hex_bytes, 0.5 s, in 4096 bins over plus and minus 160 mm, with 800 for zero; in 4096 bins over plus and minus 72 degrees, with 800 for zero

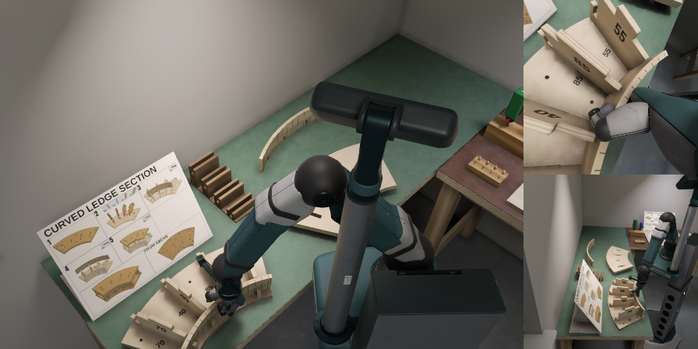R -127 1265 623, -54 78 -31, 67 62 41, 0, tips 45 44 79, 19 35 75, 6 36 72. Base. Camera 1322, 0 75 66, 100 0 0

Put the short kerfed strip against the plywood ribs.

80083E856800800800FFF800800800800800800800800800800800800
